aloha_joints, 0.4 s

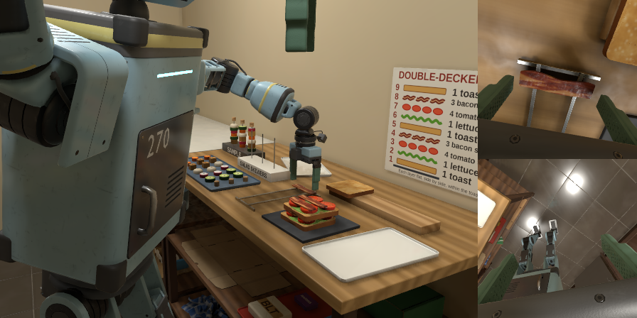R joints -11 141 49 102 -41 92 -135, 359 -240 467, 0 0 -100, 0 -100 0, 110. L joints 94 92 -109 100 86 -66 50, 308 570 45, 0 0 -100, 65 -76 0, 110. Torso joints 509. Base. Camera 403 -729 457, -23 94 -25, 97 23 0
[1.637, 1.606, -1.897, 1.750, 1.495, -1.150, 0.866, 1.00, -0.199, 2.466, 0.849, 1.787, -0.716, 1.609, -2.357, 1.00, 0.509, 0.000, 0.000, 0.000]

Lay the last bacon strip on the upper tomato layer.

[1.601, 1.584, -1.919, 1.729, 1.490, -1.084, 0.870, 1.00, -0.199, 2.466, 0.849, 1.787, -0.716, 1.609, -2.357, 1.00, 0.509, 0.000, 0.000, 0.000]
